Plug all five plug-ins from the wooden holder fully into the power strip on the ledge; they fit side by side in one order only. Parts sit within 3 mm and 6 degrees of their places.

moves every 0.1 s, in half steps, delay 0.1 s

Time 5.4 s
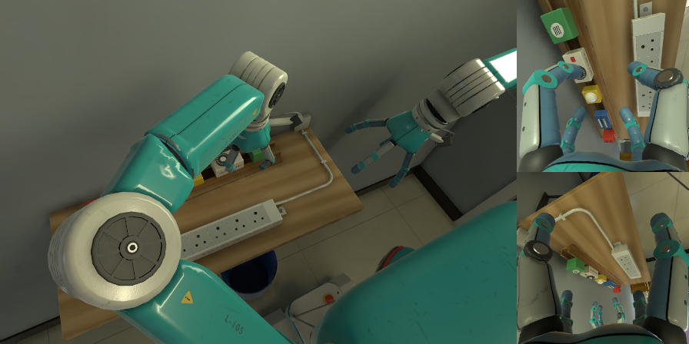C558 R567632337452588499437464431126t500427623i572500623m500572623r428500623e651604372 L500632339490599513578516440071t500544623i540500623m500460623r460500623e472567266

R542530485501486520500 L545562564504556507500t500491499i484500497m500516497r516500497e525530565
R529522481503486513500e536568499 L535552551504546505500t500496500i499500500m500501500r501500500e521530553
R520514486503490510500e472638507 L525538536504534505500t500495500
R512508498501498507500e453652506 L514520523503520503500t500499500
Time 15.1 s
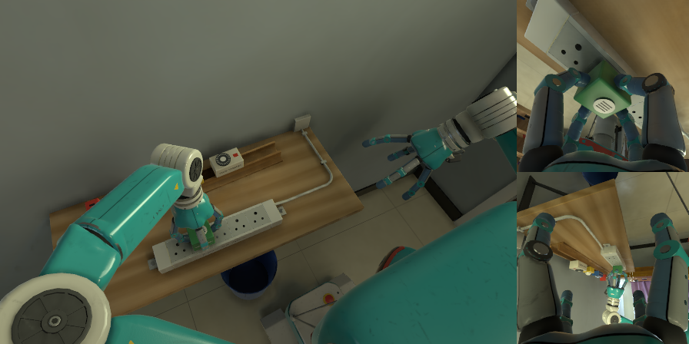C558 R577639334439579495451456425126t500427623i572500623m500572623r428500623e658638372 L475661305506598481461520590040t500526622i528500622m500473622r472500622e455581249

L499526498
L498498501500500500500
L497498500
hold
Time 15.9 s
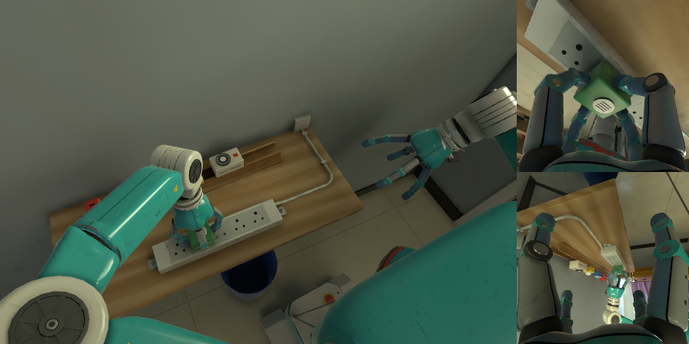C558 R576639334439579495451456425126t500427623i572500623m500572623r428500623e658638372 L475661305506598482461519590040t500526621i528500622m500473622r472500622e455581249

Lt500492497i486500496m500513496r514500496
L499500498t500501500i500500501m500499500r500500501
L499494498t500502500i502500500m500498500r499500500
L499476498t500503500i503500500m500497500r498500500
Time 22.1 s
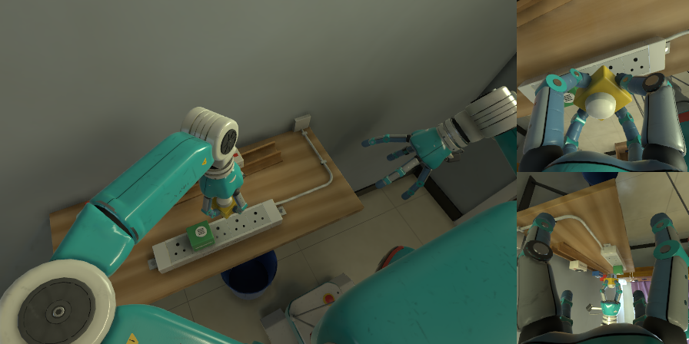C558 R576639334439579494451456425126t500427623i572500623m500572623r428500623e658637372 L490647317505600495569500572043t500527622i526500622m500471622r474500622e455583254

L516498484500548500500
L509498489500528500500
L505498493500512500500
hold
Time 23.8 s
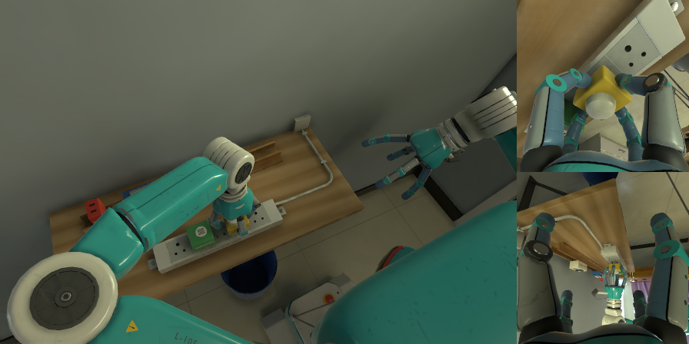C558 R576639334439579495451456425126t500427623i572500623m500572623r428500623e658638372 L494661313503600494592500540043t500527622i526500622m500471622r474500622e453589258

hold
hold
L500504497
L500508497
L500512497
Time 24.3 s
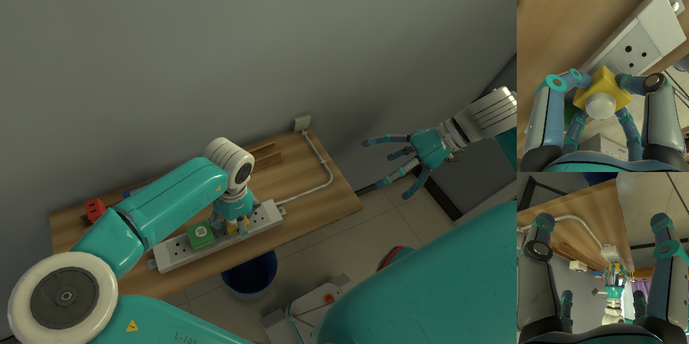C558 R576639334439579495451456425126t500427623i572500623m500572623r428500623e658638372 L494662313503600494592500540043t500527622i526500622m500471622r474500622e453589258

L500514497
L500514497i460499472r540499472e502500506
L500516497
L500518497
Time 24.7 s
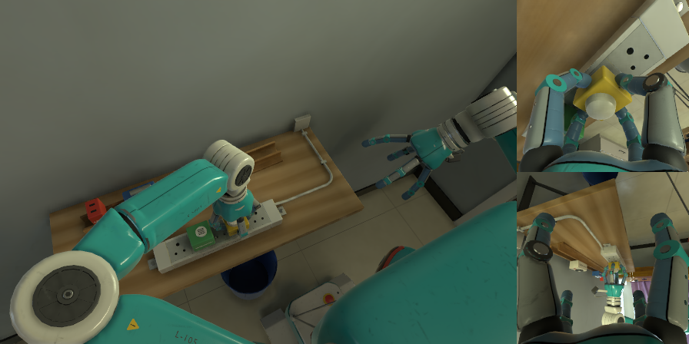C558 R576639334439579495451456425126t500427623i572500623m500572623r428500623e658638372 L494663313503600494592500540043t500527622i526500622m500471622r474500622e453590258

L500522497i460499472r540499472
L500524497i460500470m500543470r540500470
L500524497
L499526496
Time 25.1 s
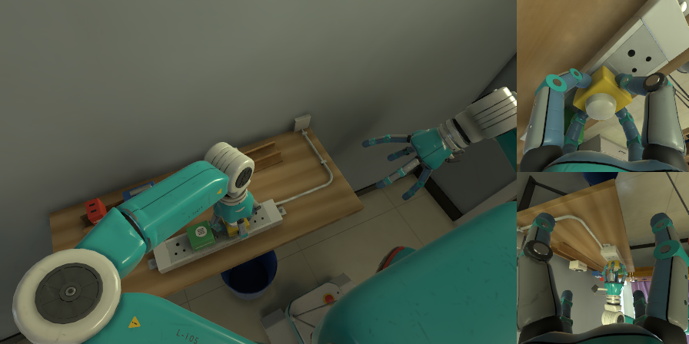C558 R577639334439579495451456425126t500427623i572500623m500572623r428500623e658638372 L494665313503600494592500540043t500527622i526500621m500471622r474500622e453590259

L497530497i460500472
L498498501500500500500
L499498498
hold
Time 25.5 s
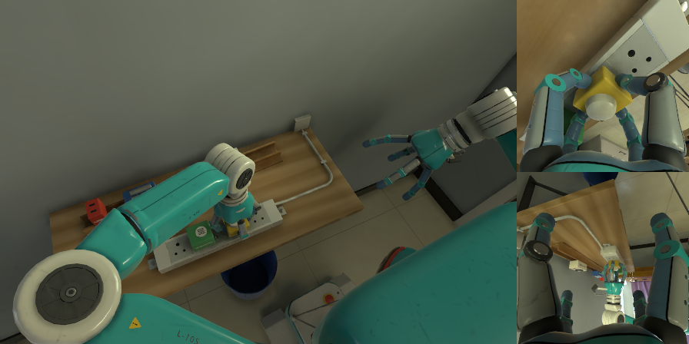C558 R577639334439579495451456425126t500427623i572500623m500572623r428500623e658638372 L494665313502600495592500540043t500528622i526500621m500471622r474500621e453590259

hold
hold
hold
L499502498497500500500t500477489i469500483m500533483r531500483
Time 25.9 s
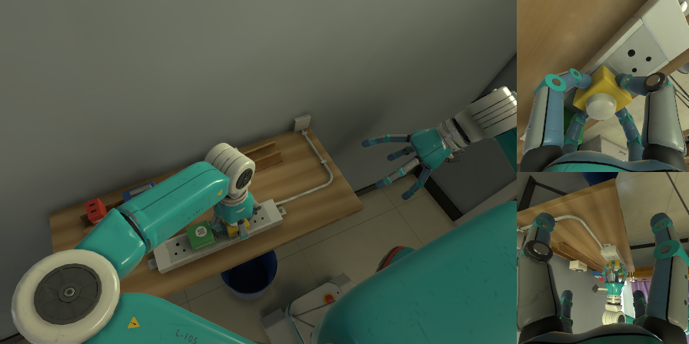C558 R576639334439579495451456425126t500427623i572500623m500572623r428500623e658637372 L494665313502600495592500540043t500528622i526500621m500471622r474500621e453590258

Lt500493498i490500497m500511497r510500497
L499500498t500501500i501500500m500499500r499500500
L499496498t500502500i502500500m500498500r498500500
L500478497t500503500i502500500m500497500r498500500
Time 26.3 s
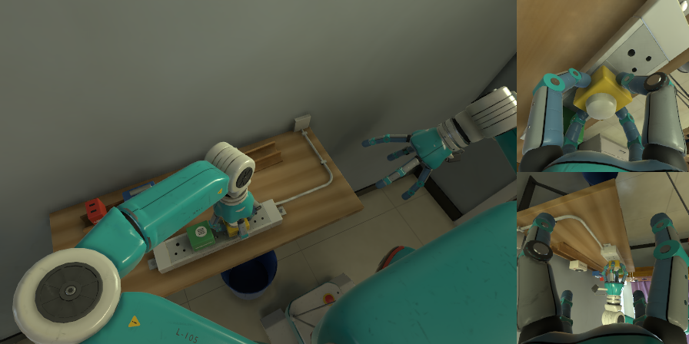C558 R576639334439579495451456425126t500427623i572500623m500572623r428500623e658637372 L494665313502600494592500540047t500530622i528500621m500470622r472500622e453590259

L499454498500498500500t500503500i502500500r498500500
L489428499500492500500i502500500m500498500
L472418500500484500500t500501500i503500500r497500500
L437440503501464502500t500501501i504500501m500498501r496500501
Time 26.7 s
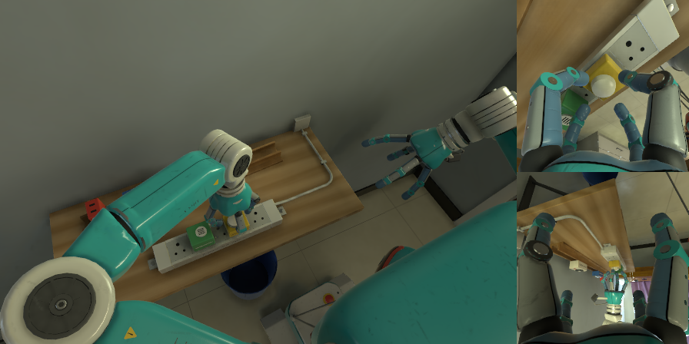C558 R576639334439579495451456425126t500427623i572500623m500572623r428500623e658637372 L492654313503600494590500544052t500533622i531500622m500467622r470500622e454587256

L406472506501444502500t500502501i504500501m500498501r496500501e490498456
L387492505501434502500m500498501r496500501e489504459
L385498505503432503500i502500501
L386500507501434504500t500501500m500499500
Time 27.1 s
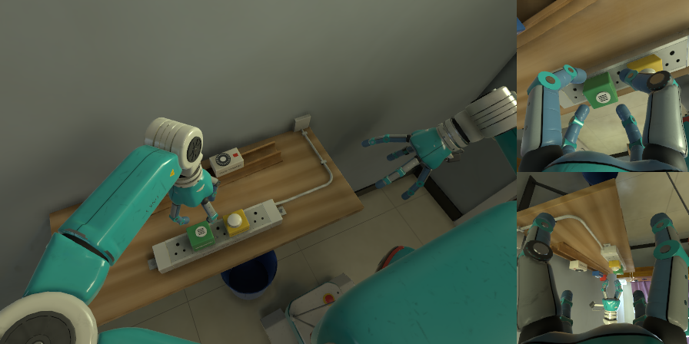C558 R576639334439579494451456425126t500427623i572500623m500572623r428500623e658638372 L472649315504600496565501576056t500535623i534500622m500465623r466500623e452586247

L386500507501434504500
L387498505501432504500
L387498505501432504500
L387498505503434503500
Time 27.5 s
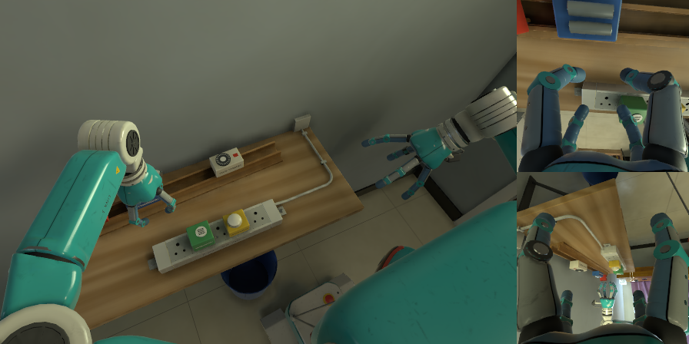C558 R576639334439579495451456425126t500427623i572500623m500572623r428500623e658638372 L447649316503600498519501598057t500535623i535500623m500465623r465500623e450589244

L389500507503436503500e501506523
L394498507501438504500
L407496507501444504500
L430498504501458504500
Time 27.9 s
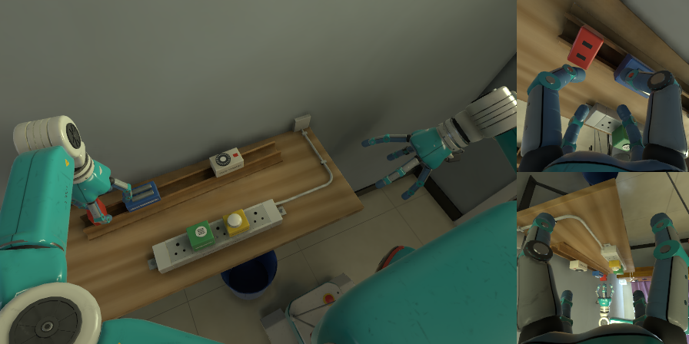C558 R576639334439579495451456425126t500427623i572500623m500572623r428500623e658637372 L423649318501600500473500596058t500535623i535500623m500465623r465500623e450591249

L452498501503472503500
L477496501501486502500
L494496499
hold
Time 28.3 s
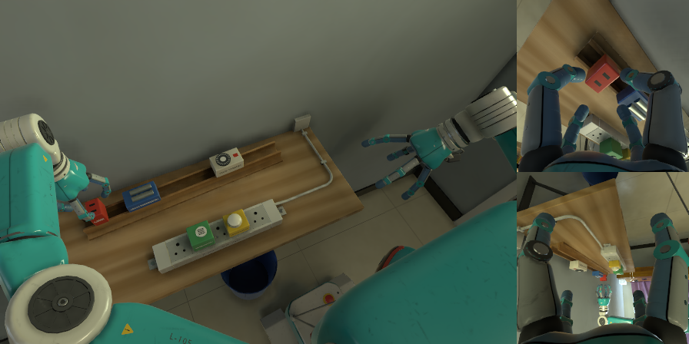C558 R576639334439579495451456425126t500427623i572500623m500572623r428500623e658637372 L414649319500600501456499590058t500535623i535500623m500465623r465500623e450594254

hold
L497514497
L496530498
L494538499
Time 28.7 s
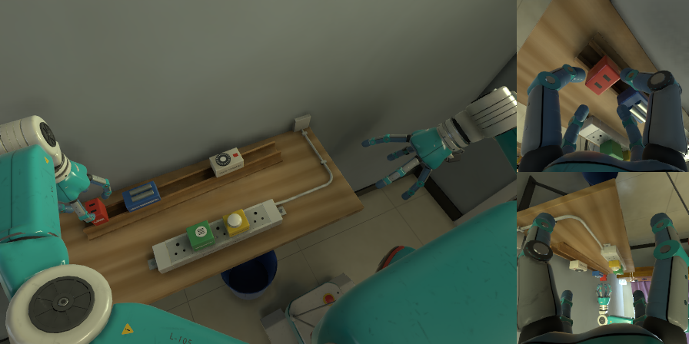C558 R576639334439579495451456425126t500427623i572500623m500572623r428500623e658637372 L414652319500600501456499590058t500535623i535500623m500465623r465500623e450594254

L497536500
L499532498501500502500
L500524497
L500512497
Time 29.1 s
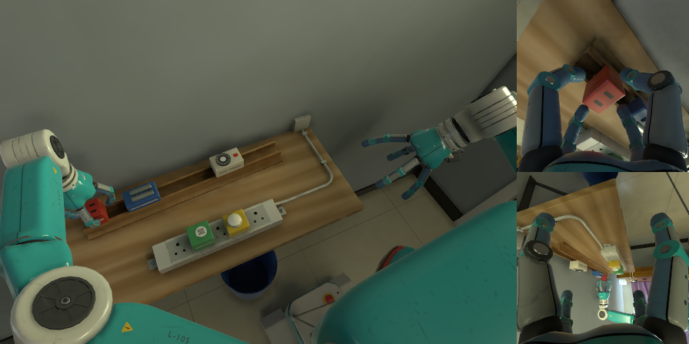C558 R576639334439579494451456425126t500427623i572500623m500572623r428500623e658637372 L413660319499600501456499590058t500535623i535500623m500465623r465500623e449597255

L502502499
hold
hold
Lt500496500i496500500m500504500r504500500
Lt500488500i488500500m500512500r512500500
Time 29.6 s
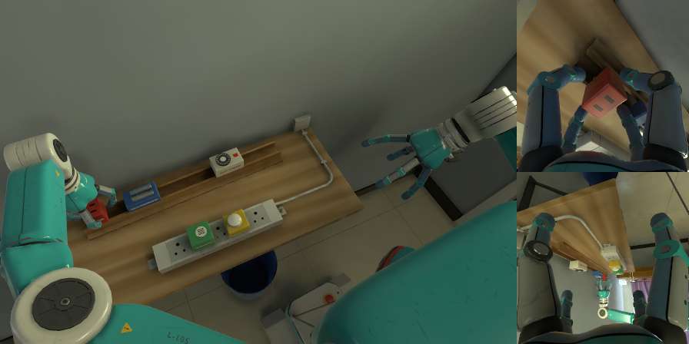C558 R576639334439579495451456425126t500427623i572500623m500572623r428500623e658637372 L413661319499600501456499590057t500535623i535500623m500465623r465500623e449598254

Li488500500r512500500
Lt500488500i488500500m500512500r512500500
Lt500499499i495500499m500502499r505500499
Lt500486494i483500492m500521491r517500492
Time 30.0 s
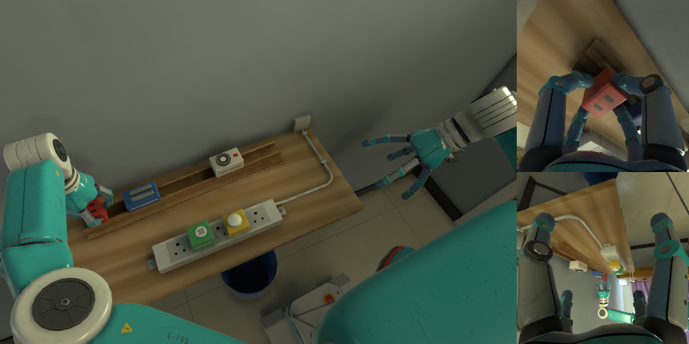C558 R576639334439579495451456425126t500427623i572500623m500572623r428500623e658637372 L413661319499600501456498590042t500527624i523500623m500471624r477500623e449598254

Lt500474485i469500479m500538476r531500479
Lt500466477i463500468m500546464r538500468
L502492499t500471482i471500479m500540472r532500477
L502474499m500541472r532500477
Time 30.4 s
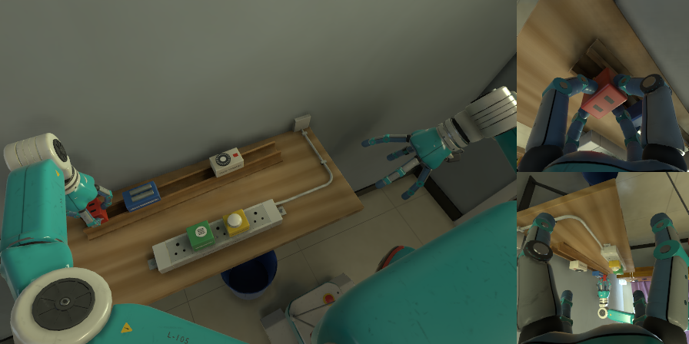C558 R576639334439579494451456425126t500427623i572500623m500572623r428500623e658637372 L413661319499600501456499590039t500525622i517500619m500473623r480500621e449598254

L502450499t500471483r533500477
L509426498t500470482i471500479m500542471r533500476
L523414496t500470481i470500478m500542469r534500475
L559434495t500469480i470500477m500543468r534500474
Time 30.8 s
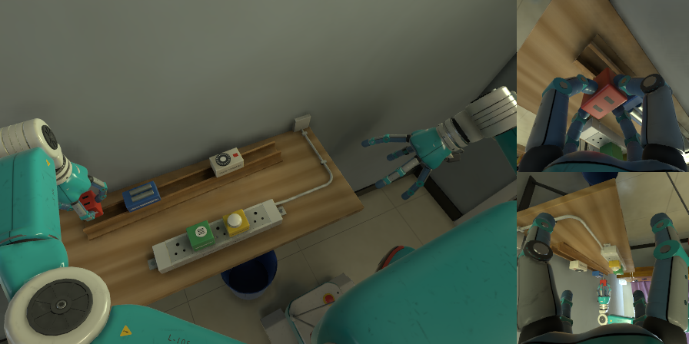C558 R576639334439579494451456425126t500427623i572500623m500572623r428500623e658637372 L415649319499600501456498590039t500525622i517500619m500473623r480500621e450595254

L594466494500502500500i469500477r535500474e505464459
L613486492t500468480i468500476m500544467r536500473
L616494492499502498500t500468479m500544466r536500472
L616496492
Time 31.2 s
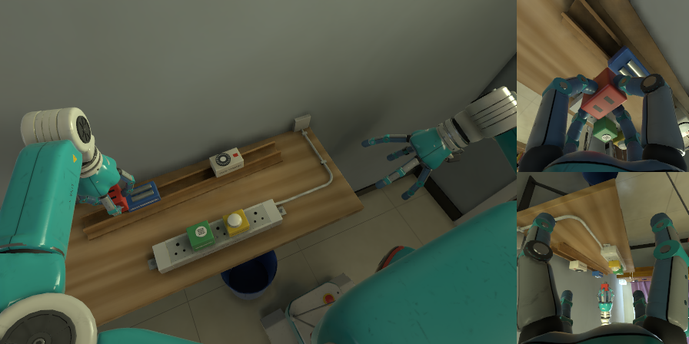C558 R576639334439579494451456425126t500427623i572500623m500572623r428500623e658638372 L434643318499600502457498590039t500525622i517500619m500473622r480500621e451588246

L614498493500502500500
L615496495500502500500
L617498494e512478505
L614498493499502498500
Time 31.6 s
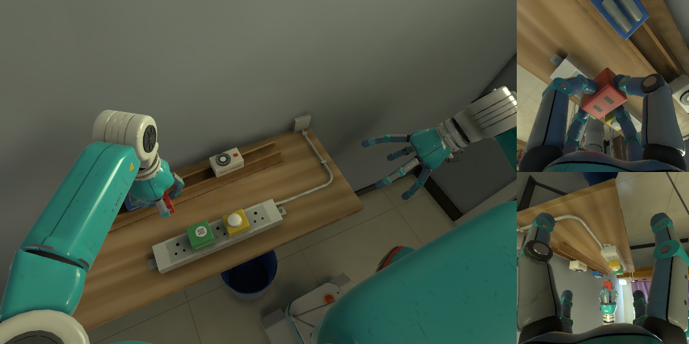C558 R576639334439579494451456425126t500427623i572500623m500572623r428500623e658638372 L459643317499600501458498591039t500525622i517500619m500473622r480500621e452585243

L613496492
L606496493500502500500
L594498494r535500473
L573498497
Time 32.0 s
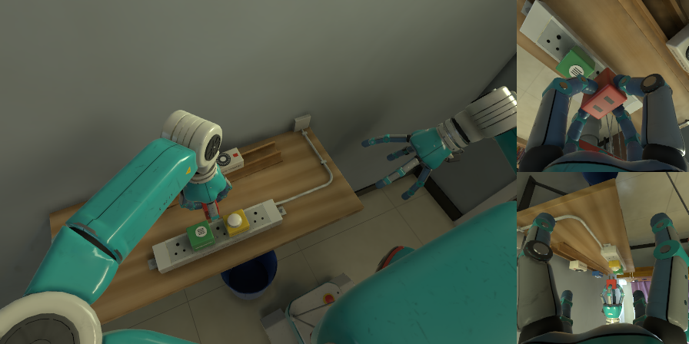C558 R576639334439579495451456425126t500427623i572500623m500572623r428500623e658638372 L483643315499600501459498591039t500525622i517500619m500473622r480500621e455580247

L549498496
L523496496
L509496498
hold
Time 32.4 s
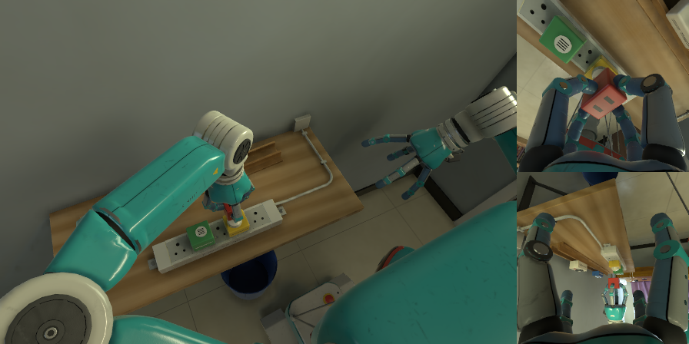C558 R576639334439579495451456425126t500427623i572500623m500572623r428500623e658638372 L492643315499600501459499591039t500525622i517500619m500473622r480500621e457578251

L500498500500502500500
hold
hold
Li482500489m500544465r522500487
Li509500500r488500501
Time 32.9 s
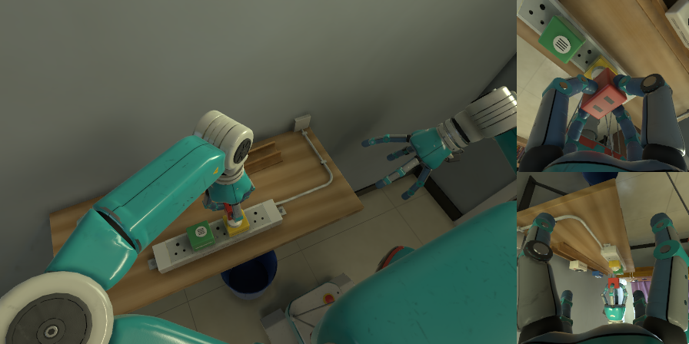C558 R576639334439579495451456425126t500427623i572500623m500572623r428500623e658638372 L492643315499600501460499592039t500525622i517500619m500473622r480500621e457578251

Li519500506r481500505
Li519500505r480500504
Li520500504r480500503
Li520500502r479500501
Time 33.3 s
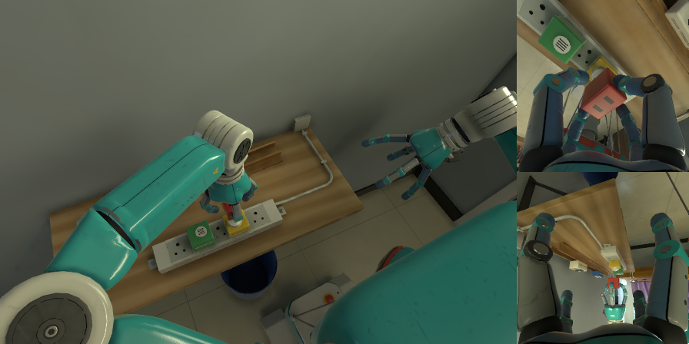C558 R576639334439579495451456425126t500427623i572500623m500572623r428500623e658638372 L492643315499600501460499592039t500525622i533500624m500473622r464500625e457578251

Li521500500r479500499
Li521500499r479500498
Li521500497r479500496
Li521500495r480500494
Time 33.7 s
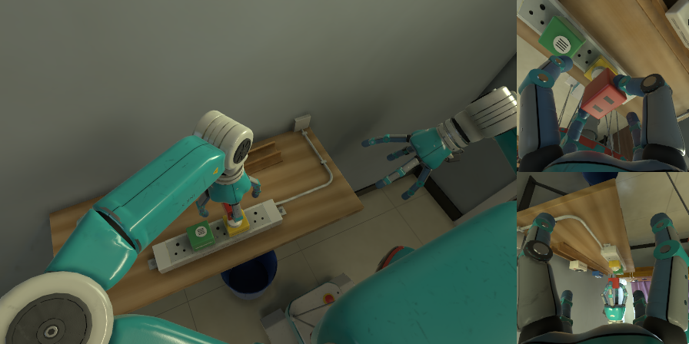C558 R576639334439579495451456425126t500427623i572500623m500572623r428500623e658638372 L492643315499600501460499592039t500525622i555500625m500473622r440500625e457578251

Li520500493r480500492
Li520500492r480500491
L499498496
L484504484
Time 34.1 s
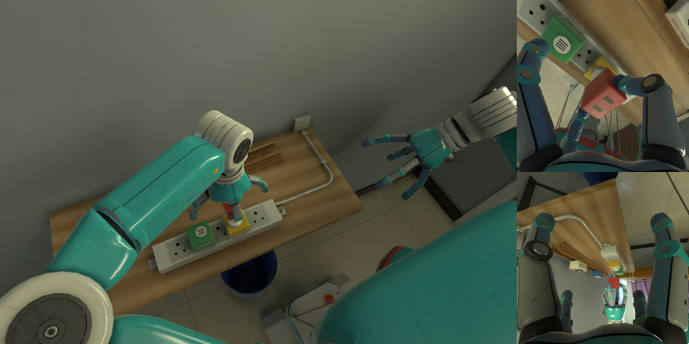C558 R576639334439579495451456425126t500427623i572500623m500572623r428500623e658638372 L492643315499600501460499592039t500525622i579500618m500473622r417500617e457578251

L470512473
L464524470e485512463
L471536475502500499500
L484544487
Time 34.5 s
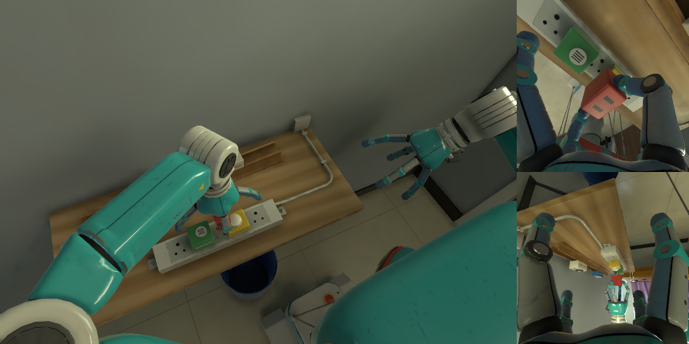C558 R576639334439579495451456425126t500427623i572500623m500572623r428500623e658638372 L486647310499600501460499592039t500525622i584500615m500473622r412500614e455580245

L495546494
L499534498
L502522499
L502514499
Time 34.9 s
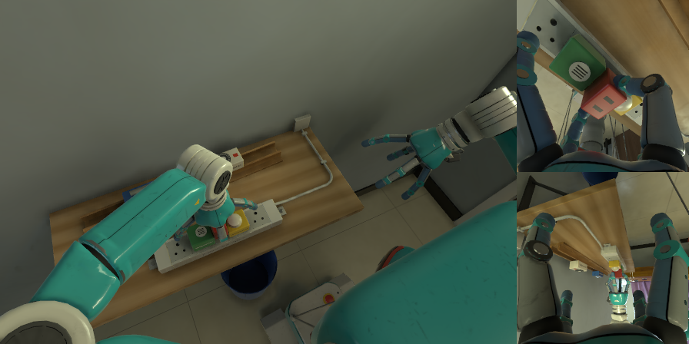C558 R576639334439579494451456425126t500427623i572500623m500572623r428500623e658638372 L484656309500600502460498592039t500525622i584500615m500473622r412500614e453583244

L500510500
hold
hold
hold
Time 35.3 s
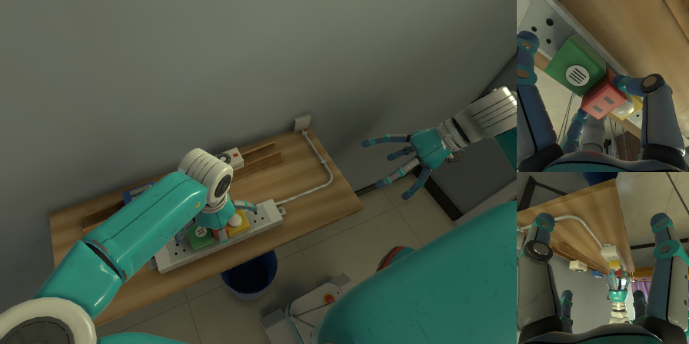C558 R576639334439579495451456425126t500427623i572500623m500572623r428500623e658638372 L484658309500600502460498592039t500525622i584500615m500473622r412500614e453584245

L502502499
L502506499
L500510497
L499514498
L499516498
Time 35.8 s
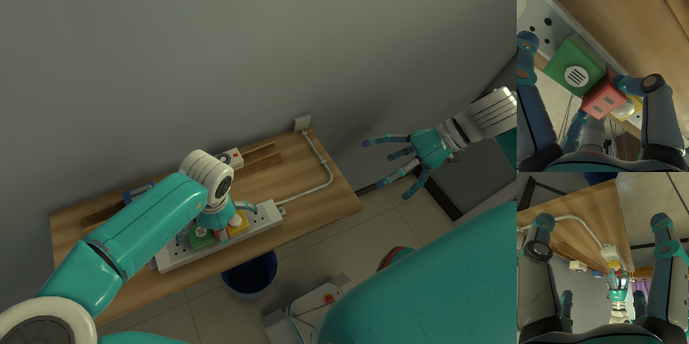C558 R576639334439579495451456425126t500427623i572500623m500572623r428500623e658638372 L484659309500600502460498592039t500525622i584500615m500473622r412500614e452584245

L500516497
L500518497
L499520498
L500522497
